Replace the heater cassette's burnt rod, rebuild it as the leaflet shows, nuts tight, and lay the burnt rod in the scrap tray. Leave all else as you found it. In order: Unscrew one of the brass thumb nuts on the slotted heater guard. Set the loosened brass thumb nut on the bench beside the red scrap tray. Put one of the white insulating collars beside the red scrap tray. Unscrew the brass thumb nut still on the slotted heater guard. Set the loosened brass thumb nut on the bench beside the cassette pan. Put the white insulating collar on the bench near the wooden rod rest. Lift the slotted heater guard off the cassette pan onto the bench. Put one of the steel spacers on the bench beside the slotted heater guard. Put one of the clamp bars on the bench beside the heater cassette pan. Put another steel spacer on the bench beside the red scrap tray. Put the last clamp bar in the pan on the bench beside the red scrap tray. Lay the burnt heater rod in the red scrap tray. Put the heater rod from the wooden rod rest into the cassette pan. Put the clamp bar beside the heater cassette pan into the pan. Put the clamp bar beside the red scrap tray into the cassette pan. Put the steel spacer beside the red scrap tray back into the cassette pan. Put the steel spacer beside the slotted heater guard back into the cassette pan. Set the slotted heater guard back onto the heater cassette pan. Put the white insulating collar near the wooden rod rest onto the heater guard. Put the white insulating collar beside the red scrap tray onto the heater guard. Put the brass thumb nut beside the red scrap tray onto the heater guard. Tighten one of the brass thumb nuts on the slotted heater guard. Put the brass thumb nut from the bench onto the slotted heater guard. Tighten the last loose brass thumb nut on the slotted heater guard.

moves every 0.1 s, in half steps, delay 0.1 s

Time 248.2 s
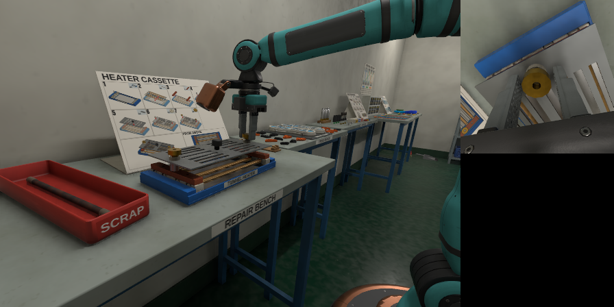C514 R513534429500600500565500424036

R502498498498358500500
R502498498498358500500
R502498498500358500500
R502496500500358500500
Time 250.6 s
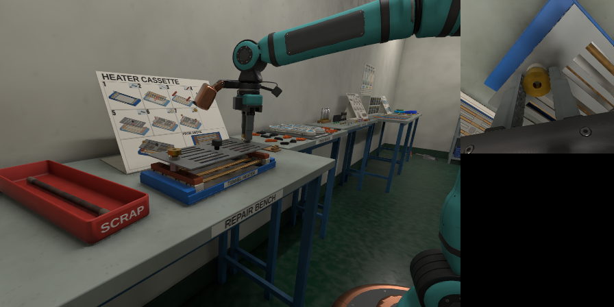C514 R513534429500600499516499401027

R504498499500642498500
R504498499500642498500
R504498499500642498500
R504498499500642498500
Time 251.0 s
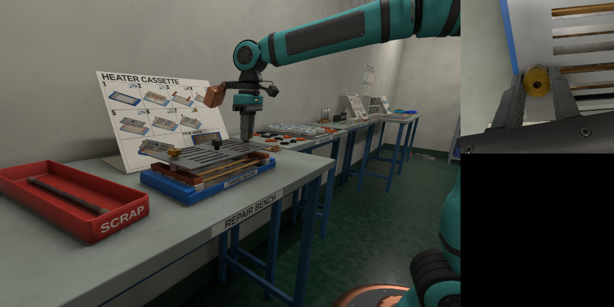C514 R513534429500600499440499420027

R504498499500642498500
R504498499500642498500
R504498499500642498500
R504498499500642498500
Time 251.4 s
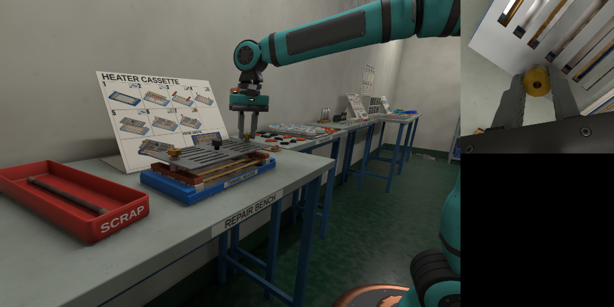C514 R513534429499600500401499488027

R504498499500642498500
R502498498500644498500
R502498498500644500500
R502498498500642500500
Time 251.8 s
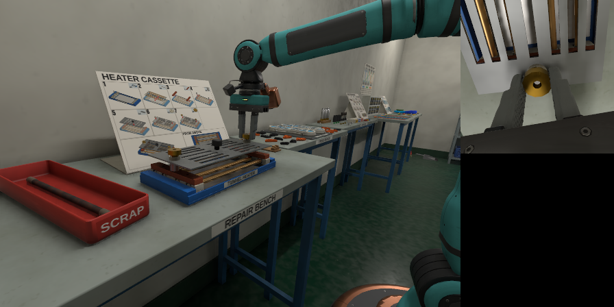C514 R513534429499600500422499563027

R502498498498642500500
R502498498498642500500
R502498498498614500500
R502498498500572500500
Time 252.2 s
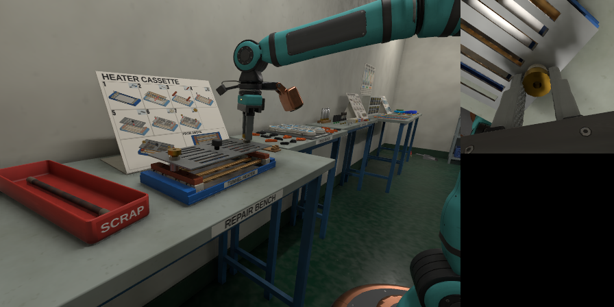C514 R513534429500600501491499600027

hold
hold
hold
hold
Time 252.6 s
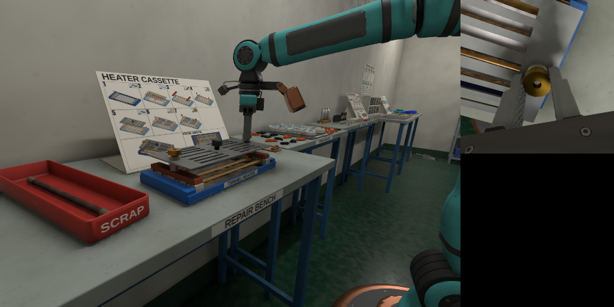C514 R513534429500600501513499599027

R502498498500478500510
R502498498500452500509
R502498498498414500500
R502496498500386500500
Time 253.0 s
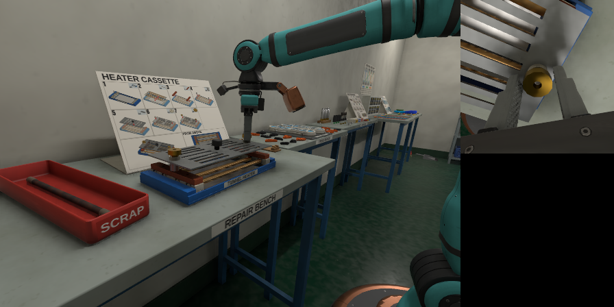C514 R513534429500600501498499600036

R502496500500368500500
R502496498500360500500
R502498498500358500500
R502498498500358500500
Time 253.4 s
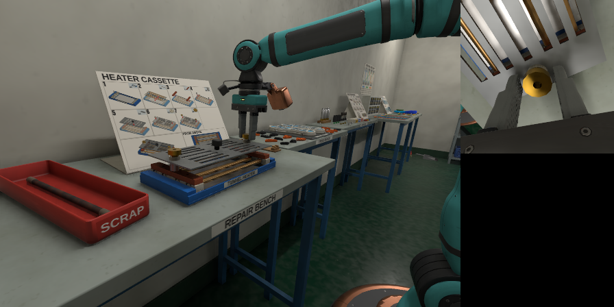C514 R513534429500600500432500573036

R504498499500358502500
R504496499500358502500
R504496499500358502500
R502496498500358502500
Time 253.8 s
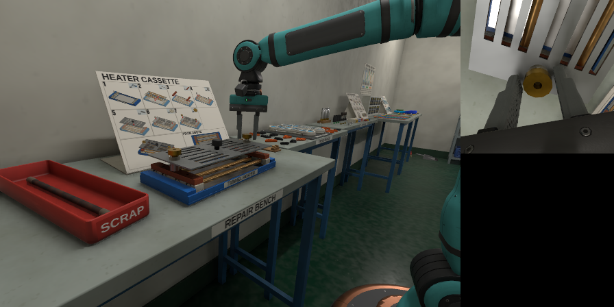C514 R513534429500600499400500502036

R502498500500358500500
R502498500500358500500
R502498500500358502500
R502496498500358502500
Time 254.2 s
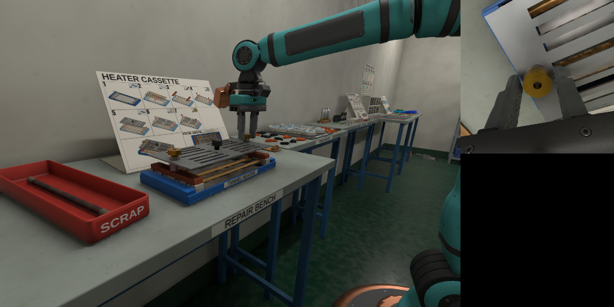C514 R513534429501600500429500429036

R504496499500358502500
R504498499500358502500
R502498498500358500500
R502498500498358500500
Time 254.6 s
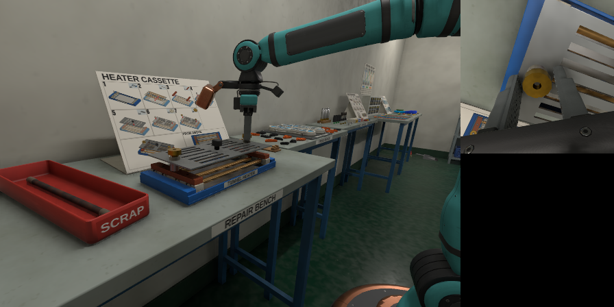C514 R513534429500600500501500400036

R502498500498358500500
R502498500498358500500
R502496498500358500500
R502496498500358500500
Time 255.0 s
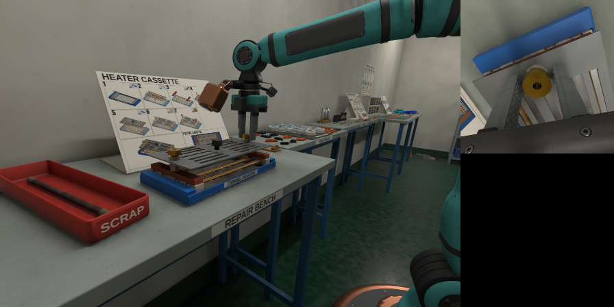C514 R513534429500600500573500432036

R502496498500358500500
R502498500498358500500
R502498500498358500500
R502498500500358500500
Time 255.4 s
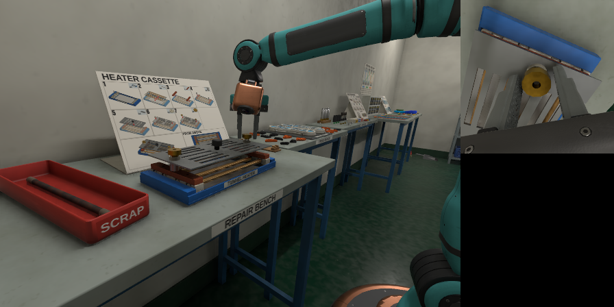C514 R513534429500600500600500505036

R502498498500386500500
R502498498500430498500
R502498498500470498500
hold
